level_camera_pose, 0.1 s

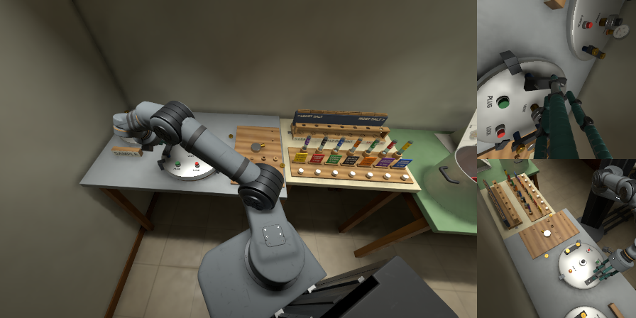R -354 648 639, 4 82 57, -84 -28 46, 45. Base. Head -28 51. Camera 779, 0 78 63, 100 0 0
R411662410504582557416472546045 B500500500 E500500

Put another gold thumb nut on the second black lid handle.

R411658410
